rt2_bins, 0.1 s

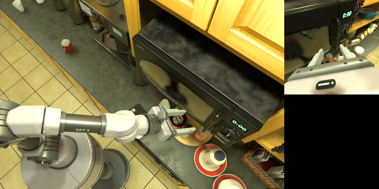R 465 -354 689, 70 -44 -56, -43 -89 16, 66. Camera 228 -405 1418, 26 31 -92, 68 -73 -5

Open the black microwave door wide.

0 130 120 133 134 131 141 112
